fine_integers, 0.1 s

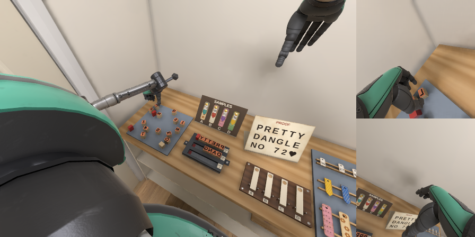R 553 52 1225, 0 0 -100, 100 0 0, 96, tips 15 -12 123, 21 106 124, 4 106 125, -13 107 122, -28 104 102. L 482 531 863, 1 0 -100, -24 -97 0, 25, tips 15 -19 124, 15 -75 125, 6 -44 74, -10 -40 66, -22 -39 59. Base. Head 37 46. Camera 83 49 1389, 52 42 -74, 60 -80 -3
55266,5198,122455,-22187,-22222,10,9600,1496,-1204,12306,2111,10565,12424,395,10633,12532,-1254,10668,12163,-2815,10436,10223,48241,53142,86342,-31172,3766,-133,2507,1529,-1905,12408,1494,-7466,12544,644,-4359,7381,-997,-4044,6626,-2165,-3942,5937,0,0,0,6489,8006

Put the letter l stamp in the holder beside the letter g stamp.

55234,5184,122469,-22188,-22222,9,9600,1492,-1200,12307,2112,10562,12425,393,10631,12533,-1256,10666,12164,-2816,10434,10224,48209,53054,85701,-31165,3776,-136,1901,1529,-2305,12408,1494,-6966,12544,571,-4374,7392,-1001,-4045,6601,-2136,-3936,5906,-13,3,1,6487,8003
